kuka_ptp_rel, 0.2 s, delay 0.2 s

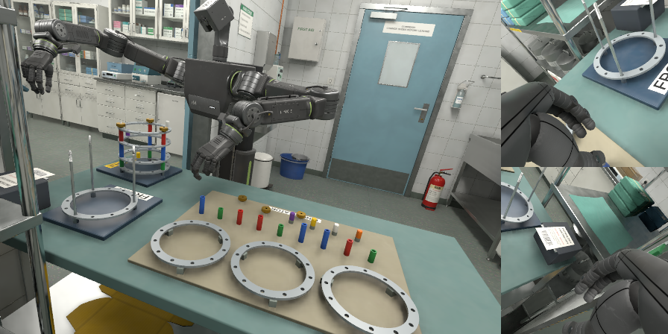R joints 112 34 -112 68 120 -53 -16, 654 -156 259, 0 0 -100, 73 69 0, 30, tips 12 18 105, 20 61 105, 5 61 105, -8 34 56, -17 33 50. L joints 117 92 -125 114 81 -44 28, 466 386 118, 0 -22 -97, -100 0 0, 23, tips 13 -22 104, 20 -57 105, 5 -57 105, -8 -34 56, -18 -33 50. Torso joints 738. Base. Camera 964 908 400, -76 -56 -33, -62 77 13

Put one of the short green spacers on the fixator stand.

R: PTP_REL {A1 2.16, A2 -2.96, A3 -1.38, A4 4.87, A5 -1.24, A6 2.96, A7 6.13}
R: GRIP(29.5)
L: PTP_REL {A1 -1.99, A2 -1.07, A3 -2.32, A4 -4.60, A5 6.81, A6 3.81, A7 -7.61}
L: GRIP(22.9)
